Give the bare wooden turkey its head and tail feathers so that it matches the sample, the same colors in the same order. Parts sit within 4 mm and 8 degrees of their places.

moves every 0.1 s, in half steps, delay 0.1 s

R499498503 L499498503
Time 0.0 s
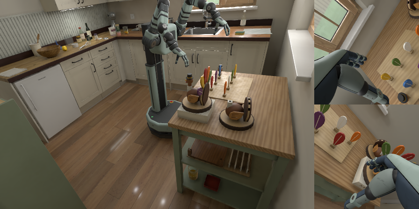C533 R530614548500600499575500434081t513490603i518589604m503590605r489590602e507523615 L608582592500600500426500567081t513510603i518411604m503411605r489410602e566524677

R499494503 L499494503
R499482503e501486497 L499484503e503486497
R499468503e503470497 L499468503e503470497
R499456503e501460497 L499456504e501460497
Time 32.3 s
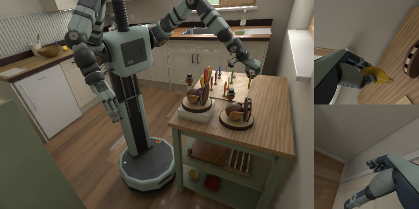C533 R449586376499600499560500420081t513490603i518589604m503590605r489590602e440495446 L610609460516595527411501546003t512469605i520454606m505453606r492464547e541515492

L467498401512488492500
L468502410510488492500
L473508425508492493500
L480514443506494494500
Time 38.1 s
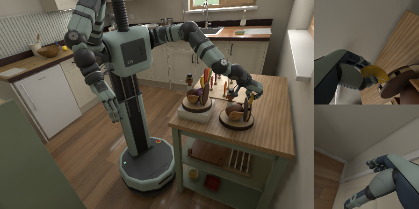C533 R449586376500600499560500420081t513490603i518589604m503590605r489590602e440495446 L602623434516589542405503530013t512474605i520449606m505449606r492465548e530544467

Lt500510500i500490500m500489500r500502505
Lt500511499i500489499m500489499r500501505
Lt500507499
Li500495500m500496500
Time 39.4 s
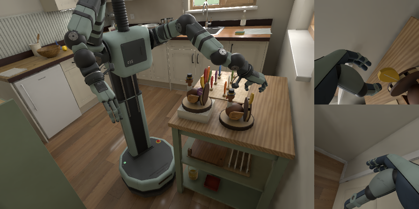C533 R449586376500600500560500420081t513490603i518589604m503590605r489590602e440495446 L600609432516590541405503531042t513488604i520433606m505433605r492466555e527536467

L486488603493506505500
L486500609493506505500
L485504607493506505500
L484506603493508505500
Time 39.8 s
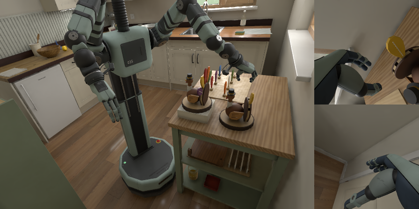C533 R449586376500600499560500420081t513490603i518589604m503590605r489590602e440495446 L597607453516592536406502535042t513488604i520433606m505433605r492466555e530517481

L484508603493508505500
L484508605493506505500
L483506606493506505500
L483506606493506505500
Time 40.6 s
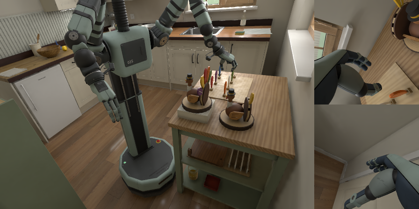C533 R449586376500600499560500420081t513490603i518589604m503590605r489590602e440495446 L591610499513596525410501544042t513488604i520433606m505433605r492466555e539502518

L482510604494508506500e493494575
L483512602493508505500e492496554
L484518599492506503500e503506544
L485526595493506505500e515518535
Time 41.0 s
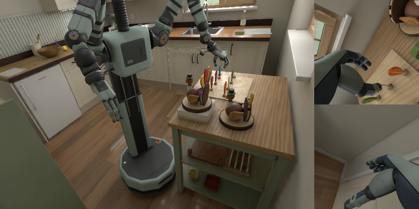C533 R449586376500600499560500420081t513490603i518589604m503590605r489590602e440495446 L587614524510598518413500549042t513488604i520433606m505433605r492466555e539501539

L487536588495506504500e532532525
L488548581494504502500e547548519
L489558563496504501500e558562513
L490564544498504501500e558570509
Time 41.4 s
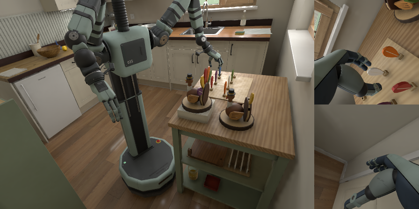C533 R449586376499600499560500420081t513490603i518589604m503590605r489590602e440495446 L585622539509599514415500552042t513488604i520433606m505433605r492466555e545507543

L494556525e547564502
L495540510e530546502
L496520501
L496506499
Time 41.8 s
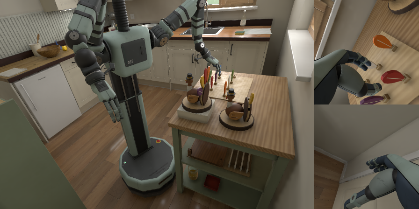C533 R449586376499600499560500420081t513490603i518589604m503590605r489590602e440495446 L585634544508599513415500553042t513488604i520433606m505433605r492466555e555521544

L496500501
hold
hold
hold
L497498499
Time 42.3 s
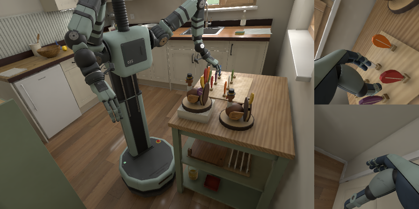C533 R449586376499600499560500420081t513490603i518589604m503590605r489590602e440495446 L585634544509599513415500553042t513488604i520433606m505433605r492466555e556521545

L497496497
hold
L496498499
hold
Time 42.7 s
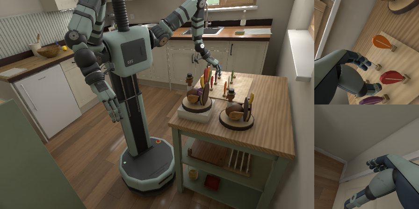C533 R449586376499600499560500420081t513490603i518589604m503590605r489590602e440495446 L585634544509599513415500553042t513488604i520433606m505433605r492466555e555521544

hold
L496520501498498501500t500497500i500503500m500503500
L494540502t500495500i500505500m500505500
L496552501t500495500i500505500m500505500
L496552501t500496500i500506500m500505500
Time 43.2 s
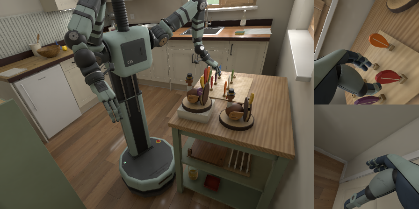C533 R449586376499600499560500420081t513490603i518589604m503590605r489590602e440495446 L584640544508599513415500552036t513485604i520436606m505437605r492466555e558528548

L496544499t500496500i500506500m500505500
L497532499i500506500m500505500
L497516499t500497500i500506500m500505500
Lt500496500i500506500m500505500
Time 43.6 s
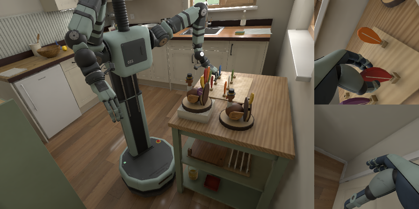C533 R449586376499600499560500420081t513490603i518589604m503590605r489590602e440495446 L584649544508599513415500552027t513481604i520442606m505442605r492466555e560534552

Li500506500m500505500
Lt500496500i500507500m500505500
Lt500496500i500507500m500505500
Lt500496500i500507499m500505499
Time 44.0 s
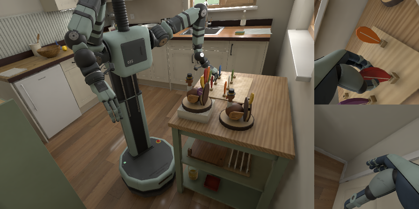C533 R449586376499600499560500420081t513490603i518589604m503590605r489590602e440495446 L584649544508599513415500552017t513478604i520449606m505448606r492466555e560535552

Lt500496500i500507499m500506500
Lt500496500m500505500
Li500502500m500505500
Li499502499m500501499
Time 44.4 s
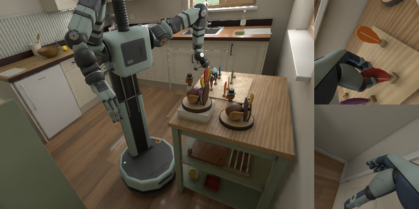C533 R449586376499600499560500420081t513490603i518589604m503590605r489590602e440495446 L584649544508599513415500552007t513474605i521456606m505454605r492466555e560535552

L496496501t500492497i498504498m500502498r500500499
L496486501t501487495i498506497m500504497r500500497
L498472501t501485495i498507497m500505497
L497454499i498508497
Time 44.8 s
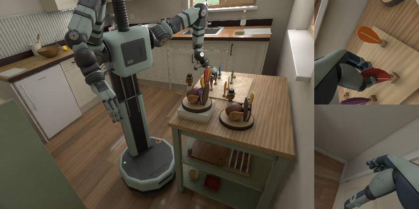C533 R449586376499600499560500420081t513490603i518589604m503590605r489590602e440495446 L584648544508599513415500552004t513473604i520456605m505455605r492466554e560534552

L497440499r500500498
L499424492t502487496r500500498
L503412478500498500500m499506497r500500498e464420447
L510420452500496500500e461424431
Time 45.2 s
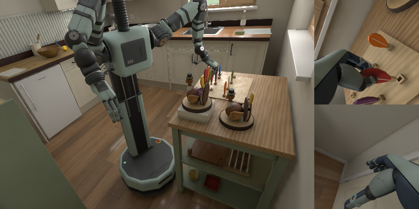C533 R449586376499600499560500420081t513490603i518589604m503590605r489590602e440495446 L584636543508599513415500552004t512472604i520457605m506455605r492466551e557522544

L516438426499494498500r500500498
L519454410501494497500
L521462403500494500500
L524468400500494500500m500505498r500499498
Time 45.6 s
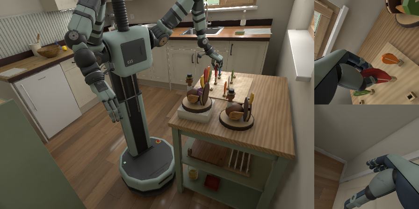C533 R449586376499600499560500420081t513490603i518589604m503590605r489590602e440495446 L588621528509599513413501549004t512472604i520457605m505455604r492466549e548509527

L523472403499492498500
L522474401499492496500
L522476401499492498500
L522478401497492499500m499506497r500499500
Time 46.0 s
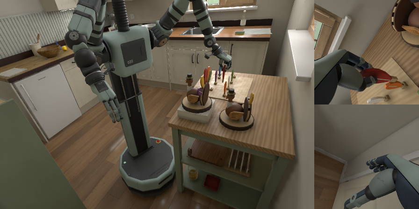C533 R449586376499600499560500420081t513490603i518589604m503590605r489590602e440495446 L594615503509599513410502544004t512472604i520457605m506455605r492465547e537506500

L522478401497494499500
L524476400499494498500
L524476400499492498500
L523480403499492498500
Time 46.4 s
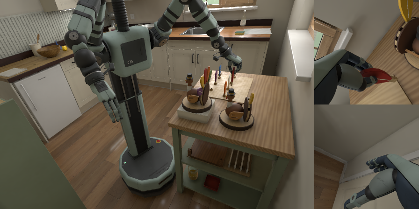C533 R449586376499600499560500420081t513490603i518589604m503590605r489590602e440495446 L599611484508599513408502540004t512472604i520457605m505455605r492465547e531507491

L521482405499494498500
L520486408499494498500
L519490415497494499500
L517498428497496499500
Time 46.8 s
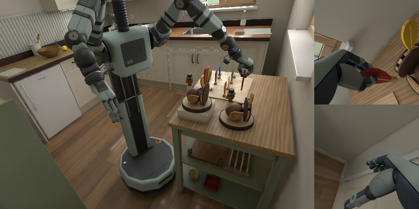C533 R449586376499600499560500420081t513490603i518589604m503590605r489590602e440495446 L604608462508599514406503535004t512472604i520457605m505455605r492465547e527513482

L514504444499496498500
L507510466
L503512484
L501508496
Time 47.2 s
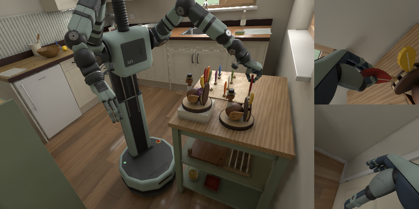C533 R449586376499600499560500420081t513490603i518589604m503590605r489590602e440495446 L607609449508599513405504532004t512472604i520457605m505455605r492465547e528519477

hold
hold
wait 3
L498498505
hold
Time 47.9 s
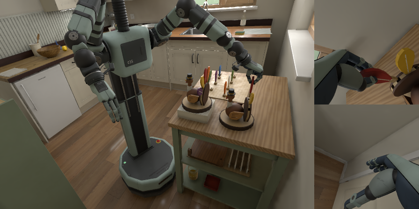C533 R449586376500600499560500420081t513490603i518589604m503590605r489590602e440495446 L607610448509599513405504532004t512472604i520457605m505455605r492465547e529520477

L499498503
hold
hold
L498502501500496500500
L500504500500492500500
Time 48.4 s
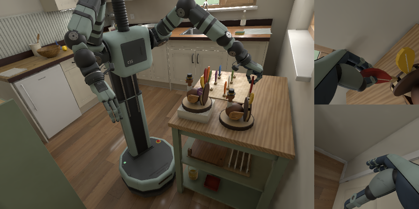C533 R449586376500600499560500420081t513490603i518589604m503590605r489590602e440495446 L607610449509599513405504532004t512472604i520457605m505455605r492465547e529520477

L500506500499492503500
L500508500499494503500
L500508500500496500500
L499508503t503487496m500505498r500499499
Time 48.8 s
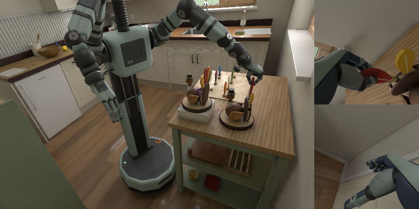C533 R449586376500600499560500420081t513490603i518589604m503590605r489590602e440495446 L608612448507599513404503527004t512472604i520457605m505455605r492465547e529522476

L498508501
L498508501
L499508503
L499508503
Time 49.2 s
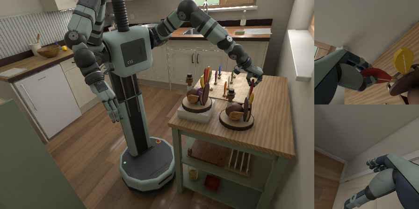C533 R449586376500600499560500420081t513490603i518589604m503590605r489590602e440495446 L608614448507599514404503526004t513472604i520457605m505455605r492464547e530523475

L499508503
L498508501
L496510501
L497510503
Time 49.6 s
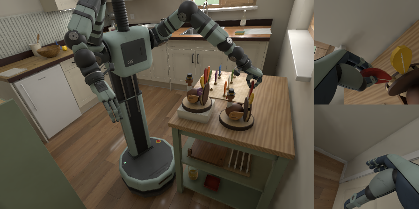C533 R449586376499600499560500420081t513490603i518589604m503590605r489590602e440495446 L608616448507599513404503526004t513472604i520457605m506455605r492464546e530524475

L499508503
L499508503
L499508503
L499508503
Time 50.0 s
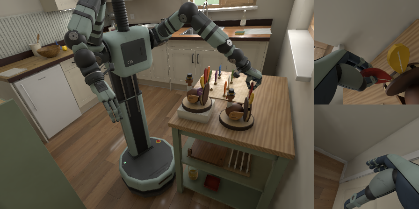C533 R449586376500600499560500420081t513490603i518589604m503590605r489590602e440495446 L608618448507599513404503526004t513472604i520457605m506455605r492464546e531526475

L498506501
hold
hold
L499498503
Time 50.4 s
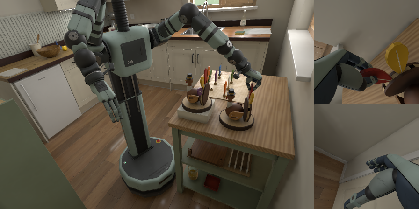C533 R449586376500600499560500420081t513490603i518589604m503590605r489590602e440494446 L608620448507599513404503526004t513472604i520457605m506455605r492464546e531527474

hold
hold
hold
hold
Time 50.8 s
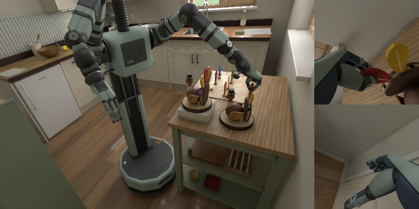C533 R449586376500600499560500420081t513490603i518589604m503590605r489590602e440495446 L608620448507599513404503526004t513472604i520457605m506455605r492464546e531527474

hold
L498500501t502492497i499505498m499503498
Lt500499500i500501500m500501500
Lt500501500i500499500m500499500
hold
Lt500501500i500499500m500499500
Li500498500m500498500
Lt500504500i500495500m500496500
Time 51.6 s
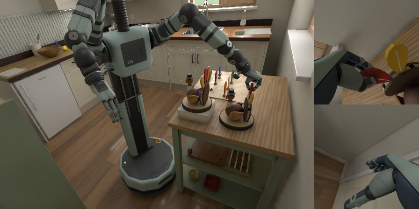C533 R449586376500600499560500420081t513490603i518589604m503590605r489590602e440495446 L608620448507599513404503526007t513474604i521455606m505454605r492464546e531527474

Lt500507500i500489500m500490500r500501504
Lt500510500i500486500m500488500
Lt500509500i499487500m500488500r500501504
Lt500505500r500501505
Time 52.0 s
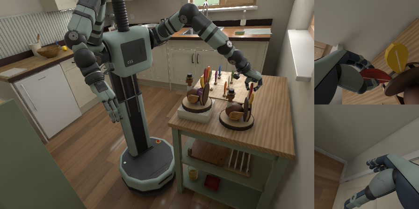C533 R449586376499600499560500420081t513490603i518589604m503590605r489590602e440495446 L608620448507599513404503526025t513482604i521444606m505444605r492465550e531527474

Lt500501500
Lt500499500i500499500m500499500r500501504
hold
L498488501t500499500
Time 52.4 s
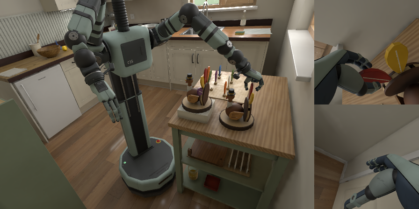C533 R449586376500600499560500420081t513490603i518589604m503590605r489590602e440495446 L608620448507599513404503526034t513484604i520438606m505438605r492466554e531527474

L495468498
L493444498
L492422503500502500500
L491428522500504500500
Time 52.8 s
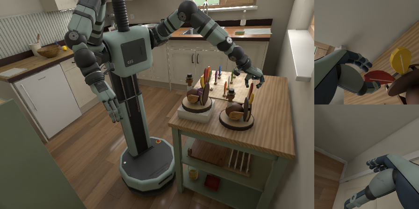C533 R449586376499600499560500420081t513490603i518589604m503590605r489590602e440494446 L607613448507599513404503526033t513483604i520438606m505438605r492466555e529523475

L490472561500508500500
L492512590501510502500
L493530598501510502500
L493534598501512502500
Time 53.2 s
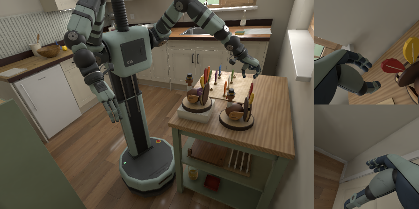C533 R449586376500600499560500420081t513490603i518589604m503590605r489590602e440495446 L606606459508599513405503531033t513483604i520438606m505438605r492466555e528513482

L490536597501512502500
L489536595501510502500
L489538593502510499500
L489538593502512499500
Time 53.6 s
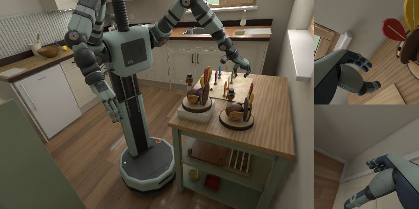C533 R449586376499600499560500420081t513490603i518589604m503590605r489590602e440495446 L604614480507599513408502539033t513483604i520438606m505438605r492466555e535511490

L489540593501512502500
L490542591501510502500
L490542586501510502500
L491542582501510502500
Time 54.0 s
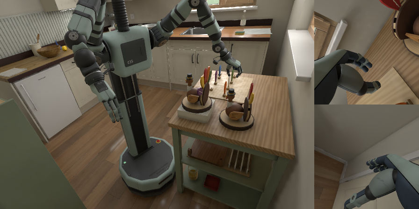C533 R449586376500600499560500420081t513490603i518589604m503590605r489590602e440495446 L602623500508599513412501547033t513483604i520438606m505438605r492466555e546514501

L489544572500508500500
L490542556500506500500
L494534536
L497524516500502500500
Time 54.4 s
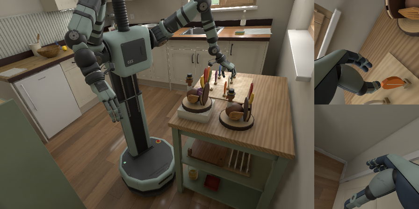C533 R449586376499600499560500420081t513490603i518589604m503590605r489590602e440495446 L601634517508599513415500552033t513483604i520438606m505438605r492466555e557523514

L498510505
hold
hold
hold
